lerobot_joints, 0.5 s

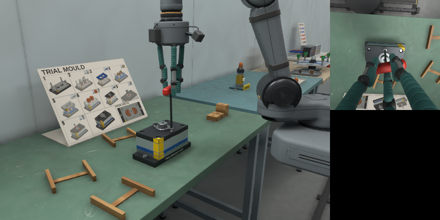R joints -47 15 9 85 -33 105 -47, 429 283 225, -2 0 -100, -72 69 1, 29. Torso joints 696. Base. Camera -65 922 411, 60 -74 -30, -77 -63 -1
{"j1.pos": -46.9, "j2.pos": 14.6, "j3.pos": 9.3, "j4.pos": 84.7, "j5.pos": -32.8, "j6.pos": 105.2, "j7.pos": -47.3, "grip.pos": 23, "t1.pos": 696.1, "forward.pos": 0.0, "left.pos": 0.0, "turn_left.pos": 0.0}

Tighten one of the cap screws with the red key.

{"j1.pos": -57.1, "j2.pos": 28.8, "j3.pos": 11.6, "j4.pos": 81.5, "j5.pos": -33.2, "j6.pos": 105.9, "j7.pos": 9.8, "grip.pos": 16, "t1.pos": 695.6, "forward.pos": 0.0, "left.pos": -0.1, "turn_left.pos": 0.0}
